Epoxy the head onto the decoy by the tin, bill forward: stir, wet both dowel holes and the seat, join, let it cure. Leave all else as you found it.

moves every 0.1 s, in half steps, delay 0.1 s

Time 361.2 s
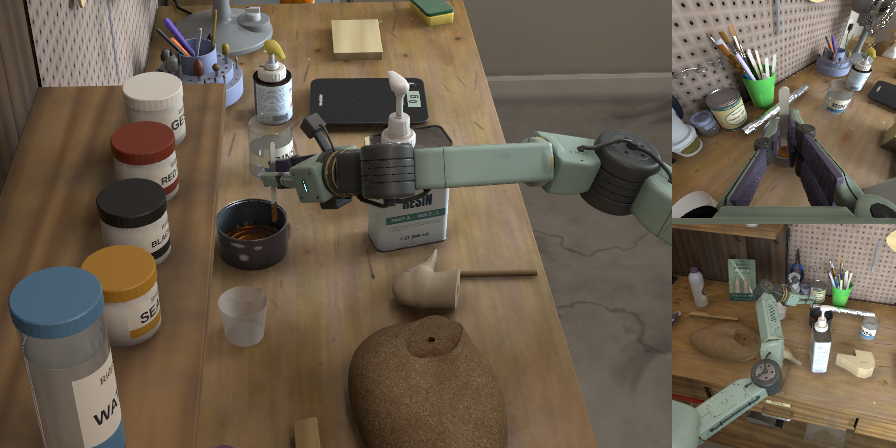C536 R480724589437546563571500571009e599718582

R595500399498490498500
R595500397500490498500
R593500399500490498500
R593498399498490498500
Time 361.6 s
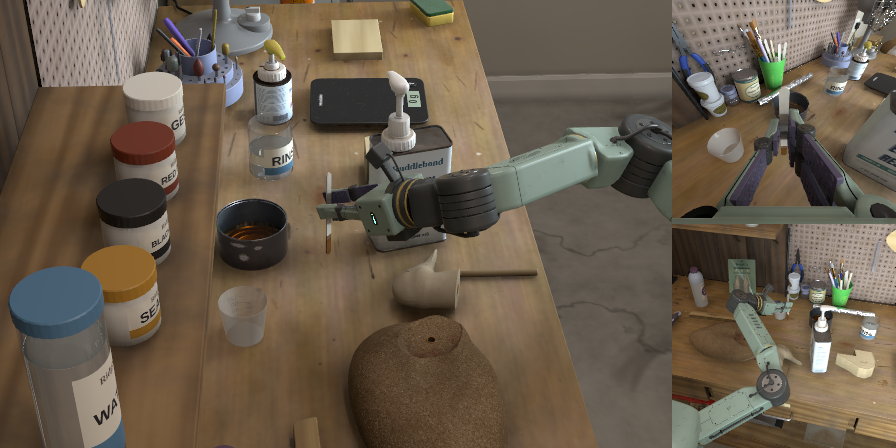C536 R501724568432546558565500576009e608716590

R595496399498490498500e512480504
R595494397500488498500e516450494
R593496401500490500500e510448488
R583504411500490500500
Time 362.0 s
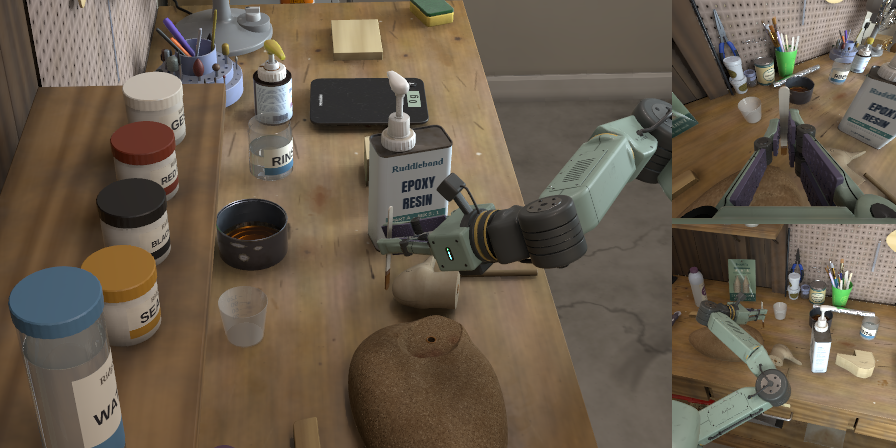C536 R521722547427545552558500582009e612710592

R565512429500492498500
R538510460500496498500
hold
R500502498
